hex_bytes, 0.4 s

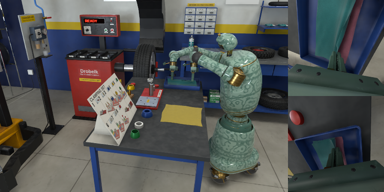R 255 680 1876, -6 96 -27, 20 28 94, 2. L 434 680 1830, -6 96 -28, 21 29 94, 3. Base. Camera 723, 0 41 91, 100 1 0

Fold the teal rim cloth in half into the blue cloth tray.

7F986182380B801800F617FF86082381E80F7FDF45800800800
